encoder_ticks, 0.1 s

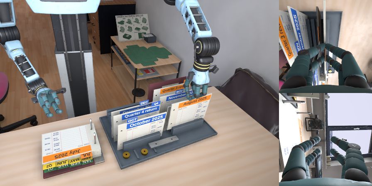R joints -13 14 -32 79 18 36 -12, 453 -69 904, 91 40 11, -11 -3 99, 25, tips 19 -21 131, 19 21 131, -19 21 131, -19 -21 131. L joints 86 56 -118 58 -74 62 8, 516 487 940, 0 0 -100, 98 18 0, 0, tips 19 5 130, 19 -6 130, -19 -6 130, -19 6 130. Torso joints 832. Base. Camera 1111 73 1438, -77 23 -59, 25 97 6
1904,2208,1686,2946,2254,2463,1915,25,19,-21,131,19,21,131,-19,21,131,-19,-21,131,3030,2690,701,2708,1207,2756,2144,0,19,5,130,19,-6,130,-19,-6,130,-19,6,130,832,0,0,2048

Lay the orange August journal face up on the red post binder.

2019,2319,1568,2953,2231,2502,2105,26,19,-21,131,19,21,131,-19,21,131,-19,-21,131,3163,2756,714,2803,1160,2879,2182,0,19,-18,115,19,28,103,-19,28,104,-19,-27,105,832,0,0,2048
